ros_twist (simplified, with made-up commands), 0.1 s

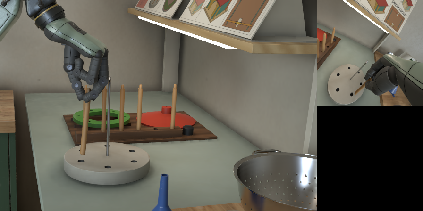R 597 -13 191, 1 0 -100, 91 -42 1, 0, tips 20 47 148, 31 68 151, 8 61 149, -13 51 69. Base. Camera 396 -1017 436, 33 91 -25, 94 -33 5

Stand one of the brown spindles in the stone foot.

twist: {linear: {x: -0.011, y: 0.007, z: -0.038}, angular: {x: -0.01, y: 0.04, z: 0.04}}
gripper: {position: 0.000}
thumb: {thumb_x: 0.000, thumb_y: 0.000, thumb_z: 0.000}
index: {index_x: 0.000, index_y: 0.000, index_z: 0.000}
middle: {middle_x: 0.000, middle_y: 0.000, middle_z: 0.000}
ring: {ring_x: 0.000, ring_y: 0.000, ring_z: 0.000}
cmd_vel: {linear: {x: 0.000, y: 0.000}, angular: {z: 0.00}}
